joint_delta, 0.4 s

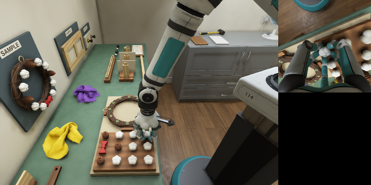R joints 28 46 114 0 21 -19, 464 -215 72, 0 0 -100, 99 -16 0, 32, tips 0 -23 147, 23 -7 147, 14 20 147, -14 20 147, -23 -7 147. Torso joints 864. Base. Camera 657 154 649, -31 -72 -62, -92 40 -1

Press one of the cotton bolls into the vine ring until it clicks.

R507443520500538493483t500519489i474508484m484478484r516478484l525508485 B500500500
